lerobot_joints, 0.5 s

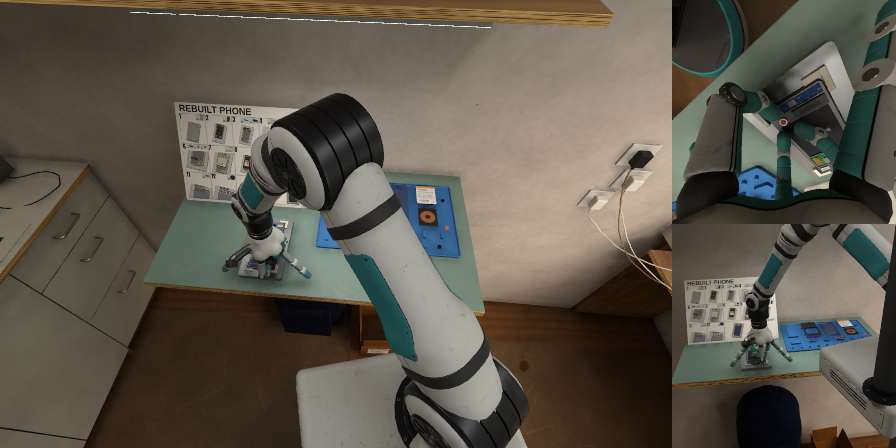R joints -31 42 103 0 35 46, 513 273 20, 0 0 -100, 97 -26 0, 25, tips 0 -20 132, 113 -37 129, 12 16 132, -12 17 132, -112 -36 130. Torso joints 818. Base. Camera 16 176 817, 60 -11 -79, -17 -99 0
{"j1.pos": -31.0, "j2.pos": 41.9, "j3.pos": 103.3, "j4.pos": 0.1, "j5.pos": 34.9, "j6.pos": 45.9, "grip.pos": 16, "thumb_x.pos": 0.0, "thumb_y.pos": -19.9, "thumb_z.pos": 132.1, "index_x.pos": 112.7, "index_y.pos": -36.7, "index_z.pos": 129.3, "middle_x.pos": 12.2, "middle_y.pos": 16.3, "middle_z.pos": 132.3, "ring_x.pos": -12.3, "ring_y.pos": 16.6, "ring_z.pos": 132.2, "little_x.pos": -111.6, "little_y.pos": -36.3, "little_z.pos": 130.4, "t1.pos": 818.3, "forward.pos": 0.0, "left.pos": 0.0, "turn_left.pos": 0.0}

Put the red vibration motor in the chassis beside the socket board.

{"j1.pos": -31.1, "j2.pos": 40.9, "j3.pos": 103.6, "j4.pos": -0.5, "j5.pos": 35.3, "j6.pos": 46.4, "grip.pos": 15, "thumb_x.pos": 0.0, "thumb_y.pos": -20.5, "thumb_z.pos": 132.5, "index_x.pos": 112.7, "index_y.pos": -36.5, "index_z.pos": 129.4, "middle_x.pos": 12.5, "middle_y.pos": 16.5, "middle_z.pos": 132.3, "ring_x.pos": -11.4, "ring_y.pos": 15.8, "ring_z.pos": 132.2, "little_x.pos": -113.3, "little_y.pos": -36.3, "little_z.pos": 128.6, "t1.pos": 818.3, "forward.pos": 0.2, "left.pos": 0.0, "turn_left.pos": 0.0}
